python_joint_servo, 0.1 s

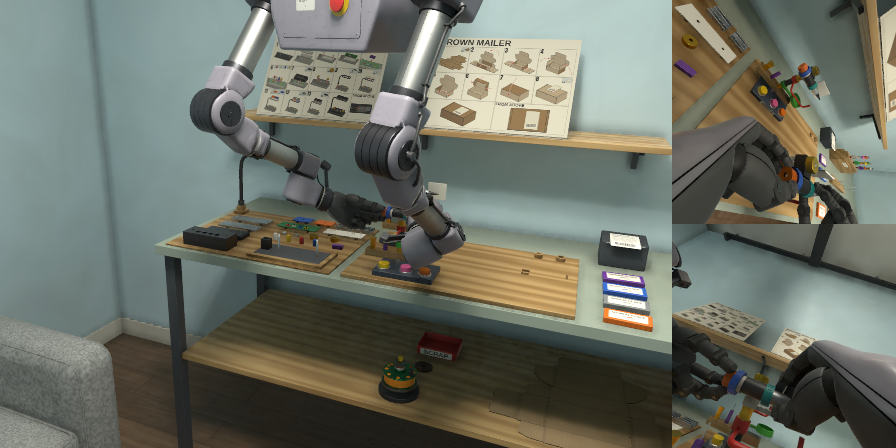R joints -32 -3 84 136 -58 -138, 251 -9 961, 67 60 -44, 45 13 88, 12, tips 14 33 124, 22 61 125, 5 60 125, -12 43 56, -28 41 51. L joints -42 0 107 87 -36 19, 228 74 960, 34 -94 0, -75 -27 61, 16, tips 15 -32 124, 22 -62 125, 5 -63 125, -12 -42 56, -28 -39 51. Torso joints 761. Base. Camera -907 -814 1377, 70 65 -30, 68 -73 2
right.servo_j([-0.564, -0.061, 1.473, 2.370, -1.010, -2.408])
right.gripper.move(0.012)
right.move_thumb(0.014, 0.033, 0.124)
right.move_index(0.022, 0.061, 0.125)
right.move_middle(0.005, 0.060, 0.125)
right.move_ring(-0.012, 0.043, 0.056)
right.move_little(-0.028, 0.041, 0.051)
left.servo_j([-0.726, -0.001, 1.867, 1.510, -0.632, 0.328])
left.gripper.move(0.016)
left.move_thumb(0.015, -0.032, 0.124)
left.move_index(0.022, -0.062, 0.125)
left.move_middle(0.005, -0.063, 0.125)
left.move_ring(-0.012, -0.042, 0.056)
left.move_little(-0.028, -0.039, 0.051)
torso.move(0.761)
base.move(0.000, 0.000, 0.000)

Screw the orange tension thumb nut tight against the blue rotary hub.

right.servo_j([-0.564, -0.061, 1.473, 2.368, -1.009, -2.409])
right.gripper.move(0.000)
right.move_thumb(0.015, 0.049, 0.119)
right.move_index(0.022, 0.054, 0.123)
right.move_middle(0.005, 0.051, 0.121)
right.move_ring(-0.012, 0.043, 0.055)
left.servo_j([-0.687, 0.068, 1.716, 2.025, -0.637, -0.337])
left.gripper.move(0.001)
left.move_thumb(0.016, -0.045, 0.121)
left.move_index(0.022, -0.057, 0.124)
left.move_middle(0.005, -0.057, 0.123)
left.move_ring(-0.011, -0.041, 0.056)
left.move_little(-0.027, -0.039, 0.052)
